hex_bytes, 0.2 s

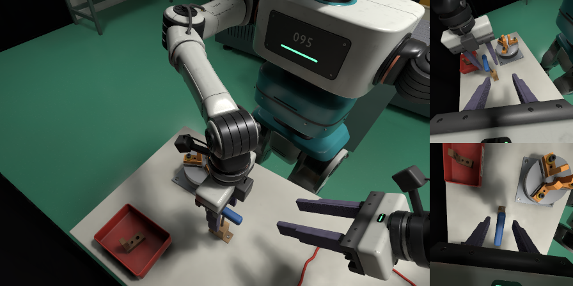R 30 518 241, 0 100 0, 56 0 83, 60. L 162 445 201, -58 68 45, 69 11 72, 60. Base. Camera 634, 2 76 65, 100 -2 0

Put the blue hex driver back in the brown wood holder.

800800800800800800872800800800800800800887800800800
